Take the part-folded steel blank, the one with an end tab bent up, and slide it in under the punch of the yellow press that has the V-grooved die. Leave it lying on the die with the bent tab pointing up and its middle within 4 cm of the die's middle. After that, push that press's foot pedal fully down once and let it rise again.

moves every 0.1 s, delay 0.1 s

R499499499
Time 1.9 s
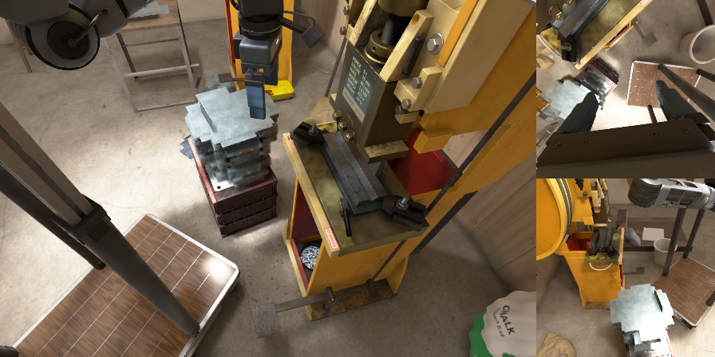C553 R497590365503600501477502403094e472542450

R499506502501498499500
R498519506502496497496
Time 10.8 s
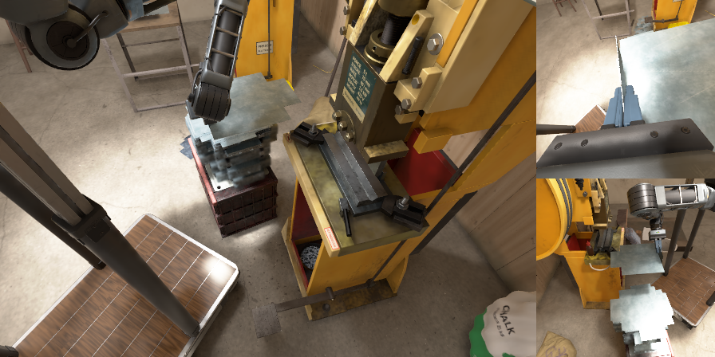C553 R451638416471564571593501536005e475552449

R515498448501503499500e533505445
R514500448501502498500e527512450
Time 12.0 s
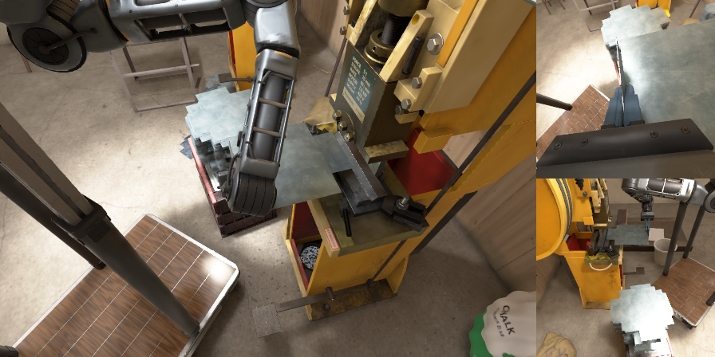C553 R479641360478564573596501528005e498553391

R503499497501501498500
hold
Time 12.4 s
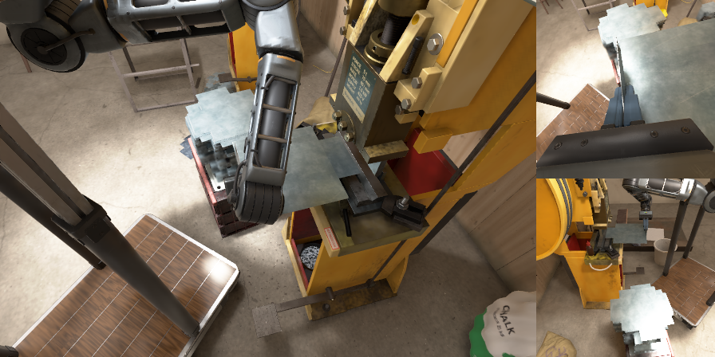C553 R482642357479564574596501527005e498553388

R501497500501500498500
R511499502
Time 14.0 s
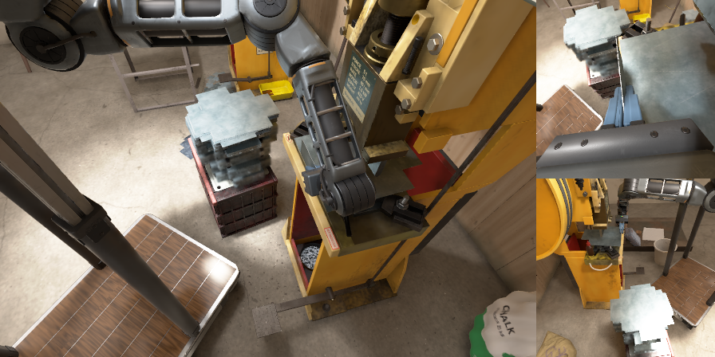C553 R526650368482563575596495527005e499561388

hold
hold
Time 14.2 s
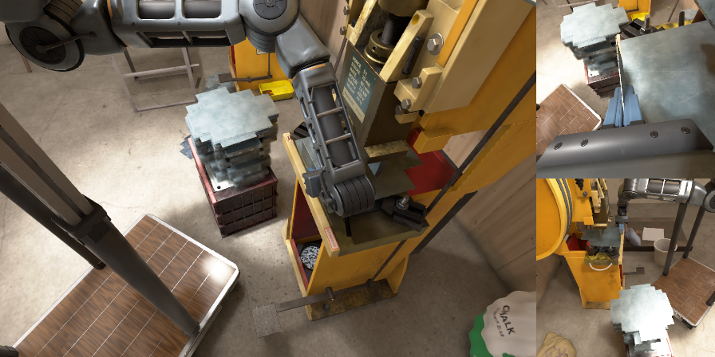C553 R527651368483564575596494527005e499561388

hold
R499499500501500501530
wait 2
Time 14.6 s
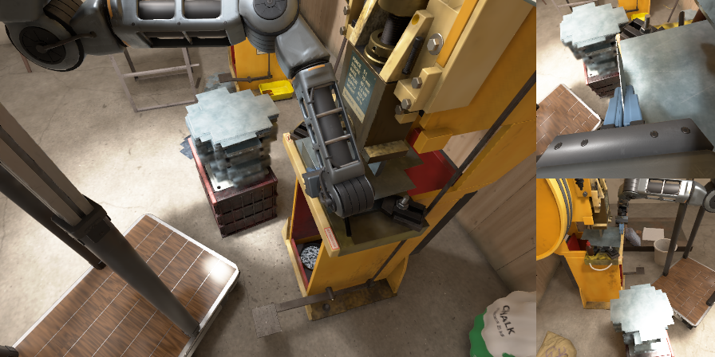C553 R527651368483564575596494527005e499561388

R499499500501500501500
R498499500
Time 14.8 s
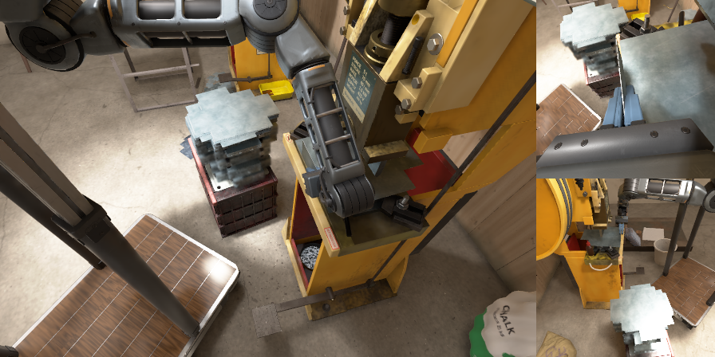C553 R527651368483564575596494527011e499562387

hold
hold
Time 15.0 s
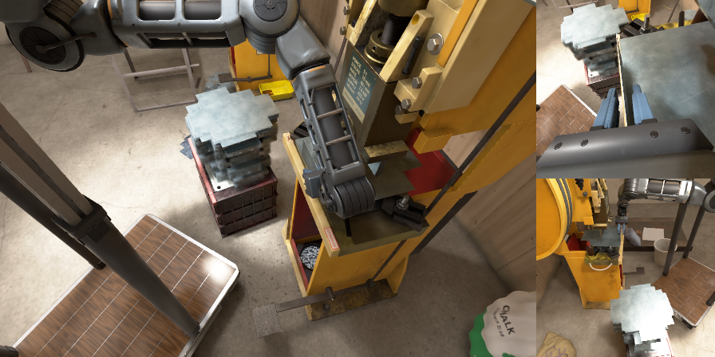C553 R527651369483563576596494527029e499562387

hold
R500494494
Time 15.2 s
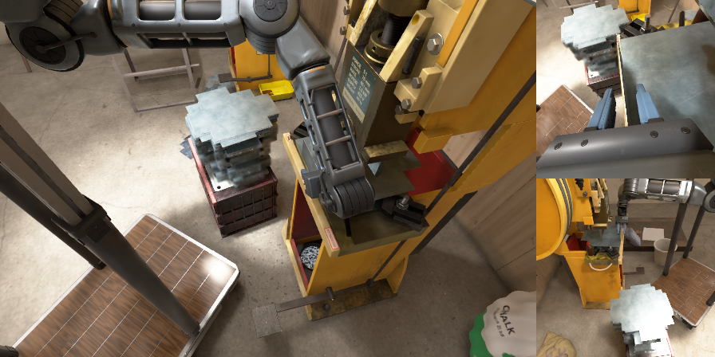C553 R527651369483563576596495527035e499562387

R502486485
R505478476
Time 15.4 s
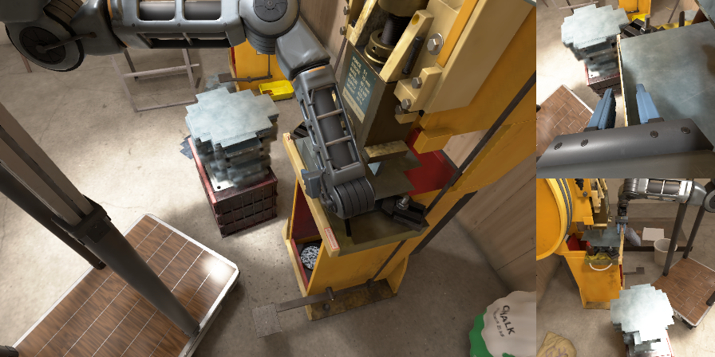C553 R527651368483563576596495527035e499562387

R506473470
R505474466500501500500e498492473
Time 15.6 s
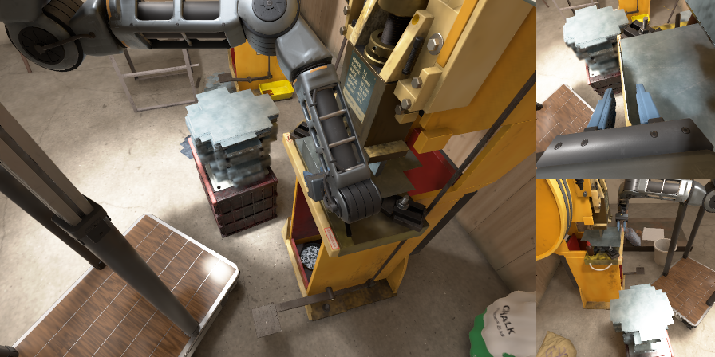C553 R528646363483563576596495527035e499561383

R503478463500504500500e497493469
R499490465500509500500e496496473
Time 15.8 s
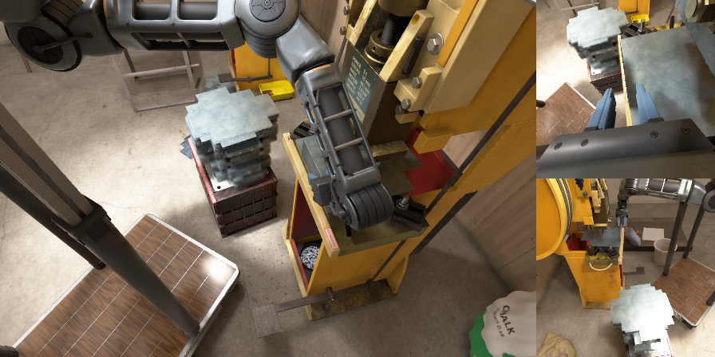C553 R530641356483563576596495526035e499559378

R495507470499514500500e497503478
R491518474499518500500e497505482
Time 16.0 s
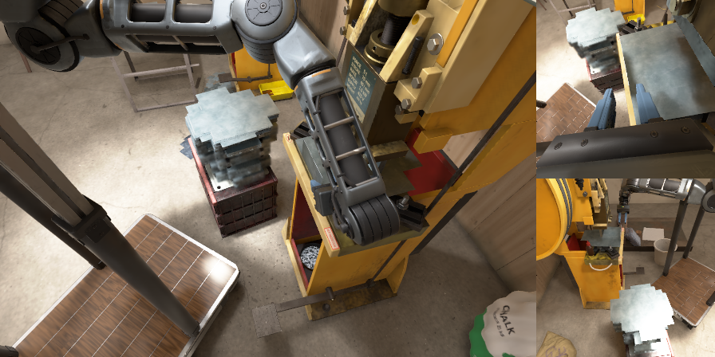C553 R530639348487563576598495520035e498558371

R489522476499519500500
R489522477499519500500
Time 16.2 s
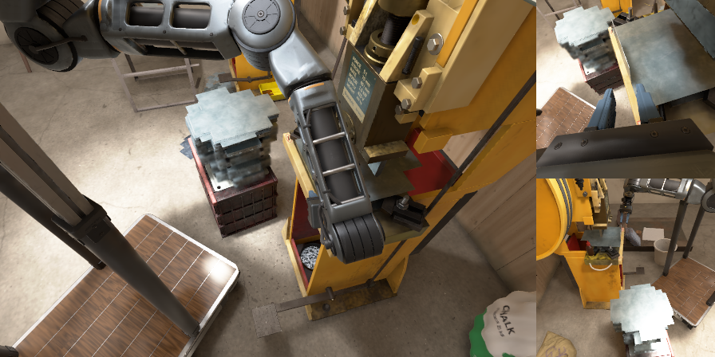C553 R528643342497564577600495507035e497559367

R490523477499518500500
R490523479499518500500
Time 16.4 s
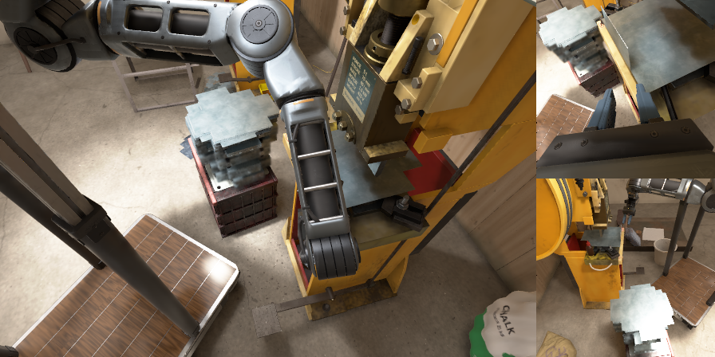C553 R526648337508564576600495493035e497561364

R490524481499518500500e496507484
R490524483500518500500
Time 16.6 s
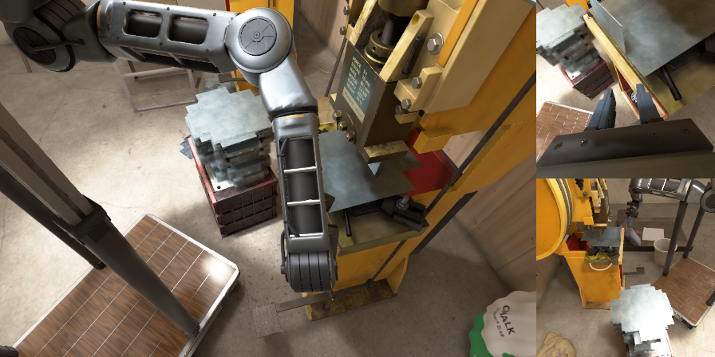C553 R524653332518565574598496480035e496564361

R490523484500519501500
R489525487499519501500
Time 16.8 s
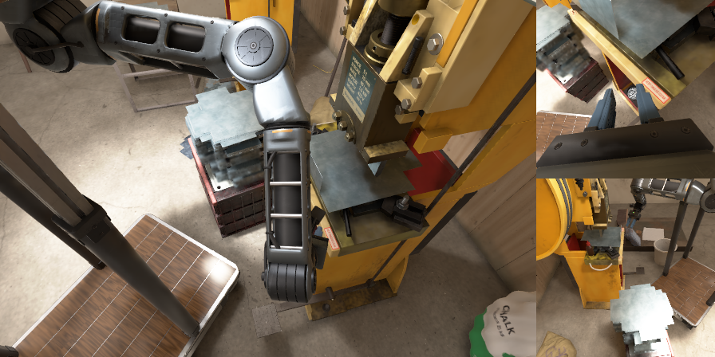C553 R522659329528565571594496467035e495565357

R489526490499518501500e499518497
R489527493500518501497e500523503
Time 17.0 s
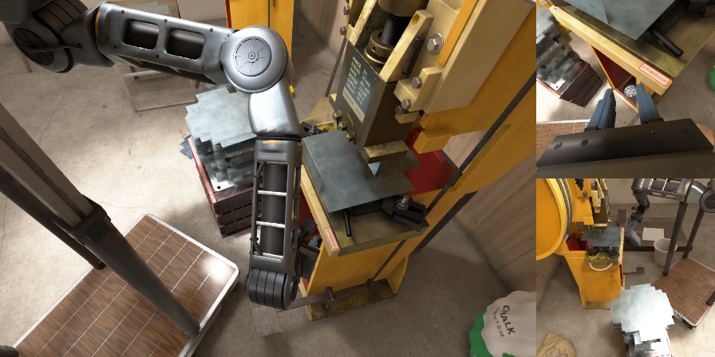C553 R520665326537565566589496454035e495568355

R489528496501518501500e500522505
R488530500501519501500e500526509
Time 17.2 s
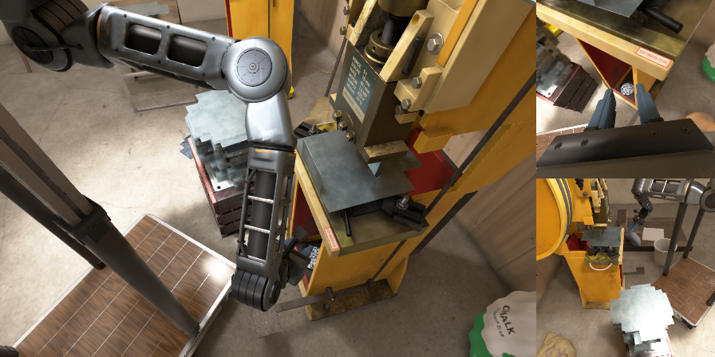C553 R518671324545565561582497442035e495573356

R488531502501519501500e500528513
R487533503501518502489e499530514
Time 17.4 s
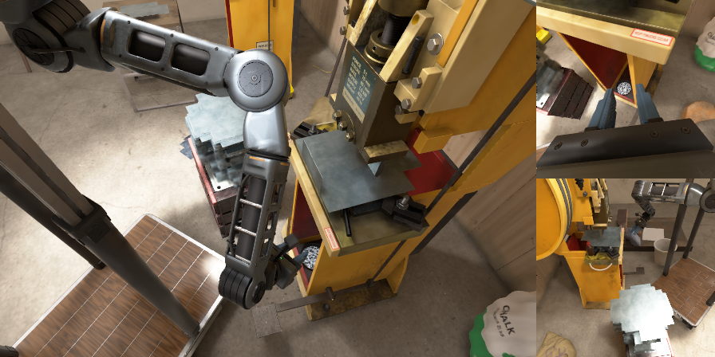C553 R516678324553565554573498431032e495578357

R485534501501518502500e498532517
R484532498500518502492e496535518
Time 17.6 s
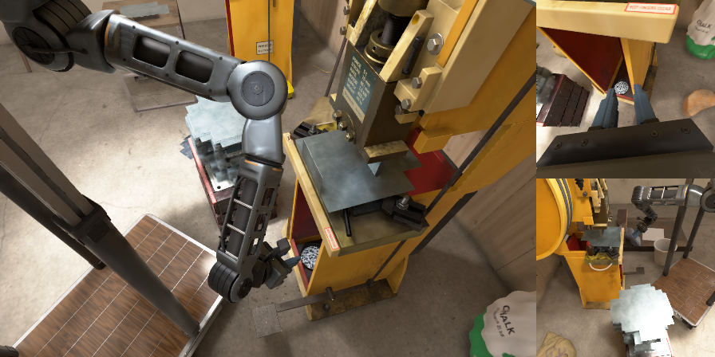C553 R513685324559566547563500422023e494585360

R483531494500518502500e494533515
R482530491500519502496e492531509
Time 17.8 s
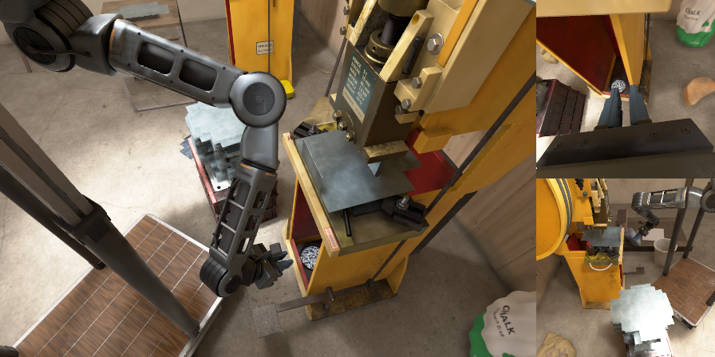C553 R510693324564567539552501414015e493592364

R482530489500519501500e491531510
R482529488499518501500e490532514
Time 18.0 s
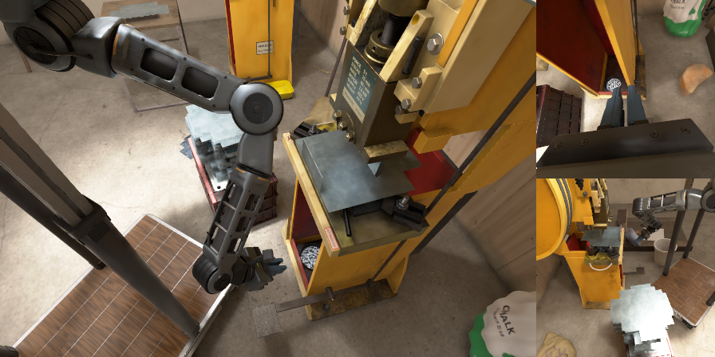C553 R506699322567567530539502408011e492599366

R482528489499518501500e488533517
R482528490499519501497e487532518
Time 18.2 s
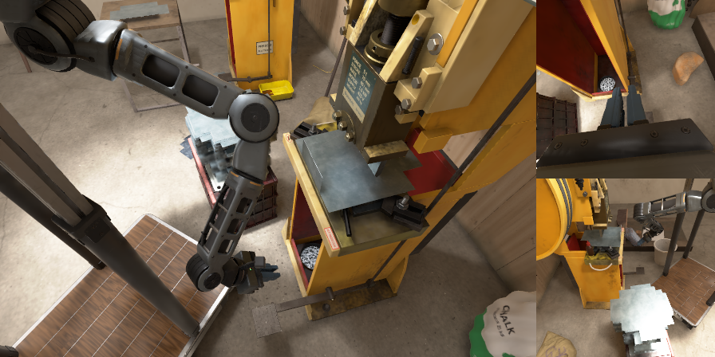C553 R503706320570568521526502404011e489606369

R482528492499519500500e487530519
R483528493499519500500e486529521
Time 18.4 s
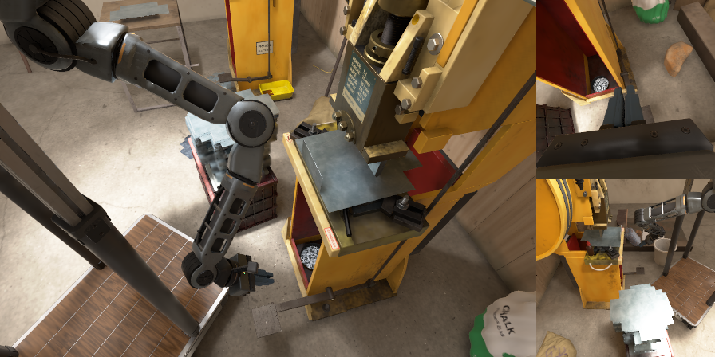C553 R499712317572569510513502401006e487613372

R483527495499518500500e485527523
R483526497499518500494e484526524
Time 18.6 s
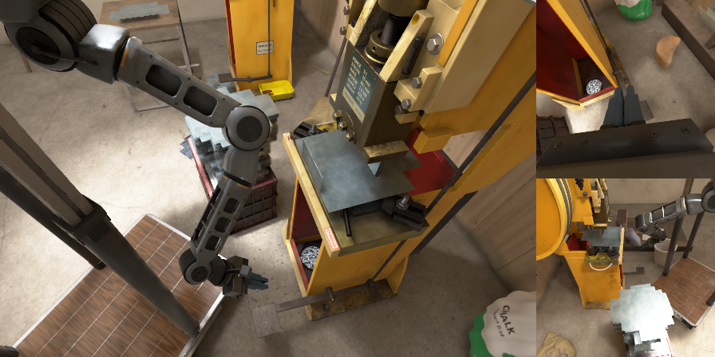C553 R495719316573569500499501400006e484620376

R483526499499518500500e484524525
R485522500499516500500e485521523
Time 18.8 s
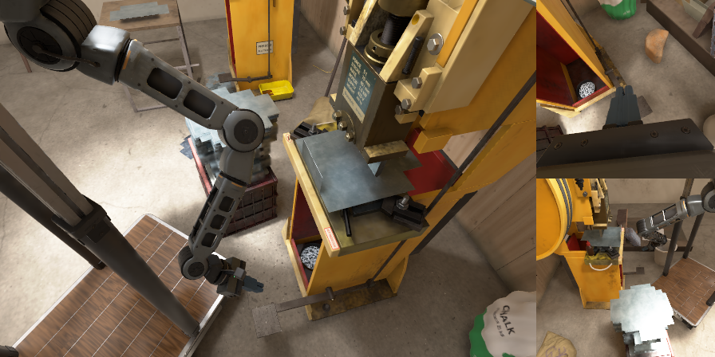C553 R492725315572569490486501401000e480625381

R489516500500512499500e487516520
R493509500500507499500e490511513
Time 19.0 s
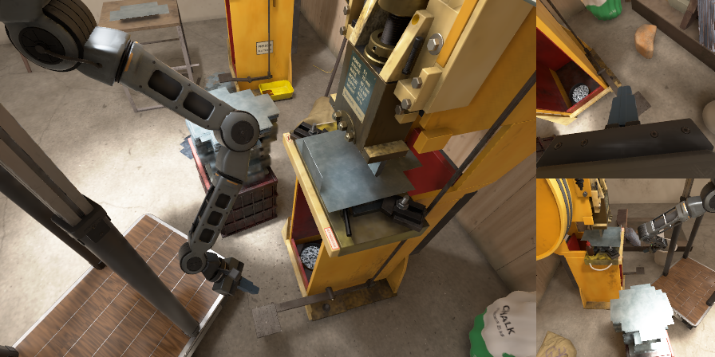C553 R488730315570568481474500404000e477630386

Re495505507
R499500500
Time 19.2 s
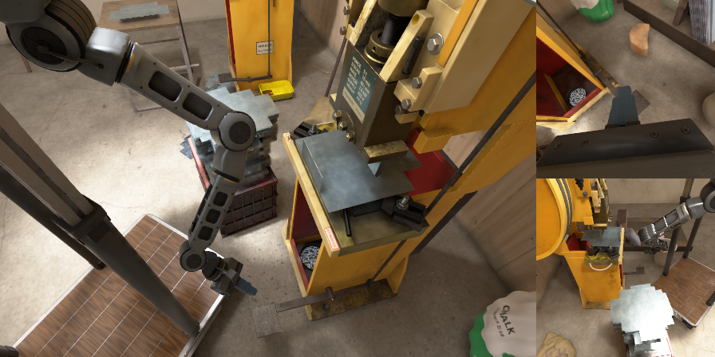C553 R487732315570568477468501405000e474633389

R500499500
hold
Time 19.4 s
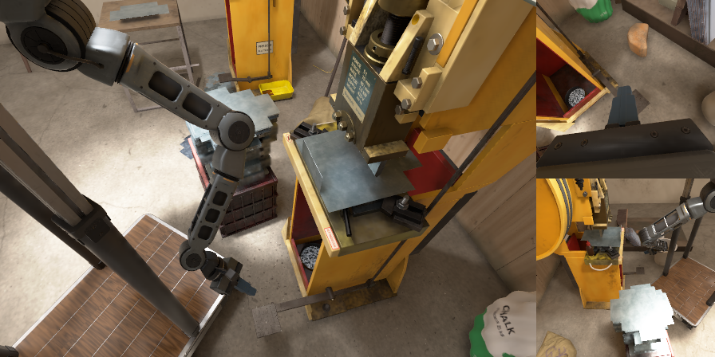C553 R487733315570568476468500405000e474633390

R500500500
R500504500e501504500
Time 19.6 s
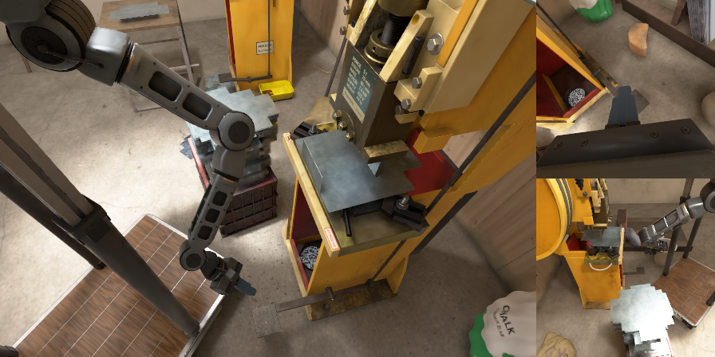C553 R487733315570568476468500405000e474633390

R499509500e502509500
R500514500e501515501
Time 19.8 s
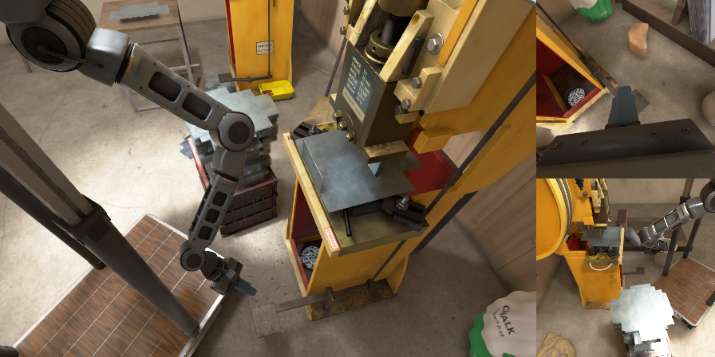C553 R487734315570568476468500405000e474634390

R500518500500500500500e500519501
R500523500e499522500
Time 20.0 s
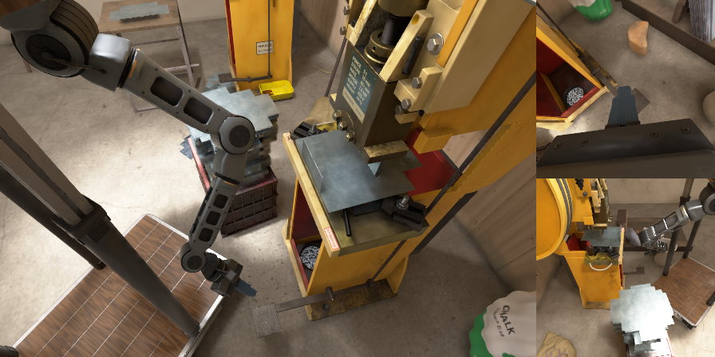C553 R487737315570568476468500405000e474637390

R499526500e498524499
R499523499e499523500
